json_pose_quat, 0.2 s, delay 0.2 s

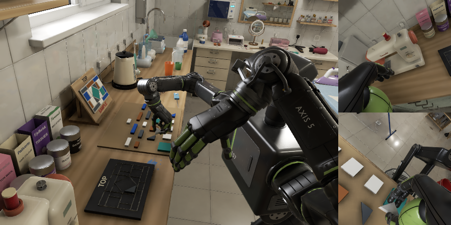R 299 -381 86, 23 -6 -97, -94 23 -24, 15, tips 15 31 124, 24 61 125, 6 61 125, -10 43 56, -22 42 51. L 314 183 385, 0 0 -100, -100 0 0, 96, tips 15 12 123, 21 -106 124, 4 -106 125, -13 -107 122, -28 -104 102. Base. Camera 490 589 725, -21 -85 -48, -98 19 7
{"right": {"position": [0.299, -0.381, 0.086], "rotation": [0.073, -0.612, 0.782, -0.095], "gripper": 0.015, "thumb": [0.015, 0.031, 0.124], "index": [0.024, 0.061, 0.125], "middle": [0.006, 0.061, 0.125], "ring": [-0.010, 0.043, 0.056], "little": [-0.022, 0.042, 0.051]}, "left": {"position": [0.314, 0.183, 0.385], "rotation": [0.000, -0.707, 0.707, 0.001], "gripper": 0.096, "thumb": [0.015, 0.012, 0.123], "index": [0.021, -0.106, 0.124], "middle": [0.004, -0.106, 0.125], "ring": [-0.013, -0.107, 0.122], "little": [-0.028, -0.104, 0.102]}, "base": [0.000, 0.000, 0.000]}

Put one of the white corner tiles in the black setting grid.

{"right": {"position": [0.333, -0.316, 0.081], "rotation": [0.040, -0.694, 0.718, -0.041], "gripper": 0.000, "thumb": [0.016, 0.038, 0.122], "index": [0.023, 0.057, 0.124], "middle": [0.006, 0.056, 0.123], "ring": [-0.010, 0.044, 0.056]}, "left": {"position": [0.314, 0.183, 0.384]}}
